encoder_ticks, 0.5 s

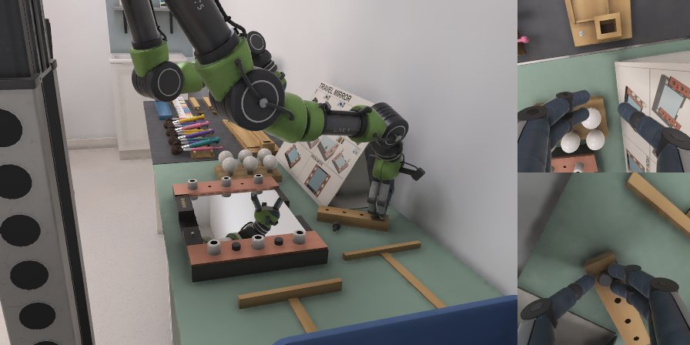R joints -13 25 56 21 -49 144, 642 -58 42, -3 -3 -100, -76 -64 5, 16, tips 0 -19 145, 12 14 147, -12 14 146. L joints 31 7 100 28 -78 136, 511 423 152, 0 0 -100, 97 -24 0, 33, tips 0 25 145, 12 -24 147, -12 -24 146. Torso joints 717. Base. Camera 90 -871 505, 27 89 -37, 96 -28 3
1894,2336,2689,2286,1490,3687,16,0,-19,145,12,14,147,-12,14,146,2405,2127,3189,2366,1161,3597,33,0,25,145,12,-24,147,-12,-24,146,717,0,0,2048

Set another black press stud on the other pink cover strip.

1895,2337,2684,2288,1493,3685,13,0,-20,145,12,11,147,-12,11,146,2404,2127,3188,2365,1161,3598,32,0,25,145,12,-25,147,-12,-24,146,717,0,0,2048
